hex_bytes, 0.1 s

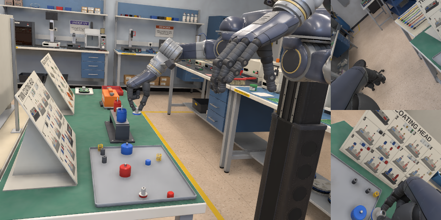R -79 276 1045, 0 100 0, -96 0 -28, 1, tips 15 36 124, 16 59 125, 7 45 65, -10 42 58, -22 42 52. L 155 88 552, 0 100 0, 96 0 27, 96, tips 15 12 123, 21 -106 124, 4 -106 125, -13 -107 122, -28 -104 102. Base. Camera 1314, 2 26 97, 100 -8 0

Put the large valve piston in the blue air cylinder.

6E98337DD800800800FEC800800800800800800800800800800800800800800800800800800800800800000800800800800800800800800800800800800800800800800800800
